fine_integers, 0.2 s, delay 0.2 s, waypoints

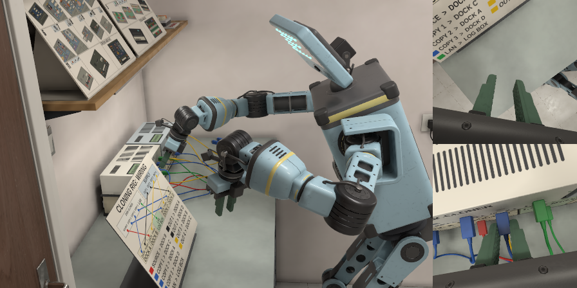R 727 -116 122, 50 -1 -87, -3 -100 0, 16. L 434 407 224, 19 -22 -96, -75 -66 1, 26. Base. Camera 279 1609 900, 13 -92 -37, -99 -12 -5
72714,-11580,12246,30285,-378,8063,1583,43384,40695,22403,27268,-12248,3989,2621,0,0,0

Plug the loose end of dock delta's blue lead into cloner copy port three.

74143,-11715,12169,30291,-316,8099,619,43551,40700,22303,27201,-12291,4011,2621,7,-28,-1
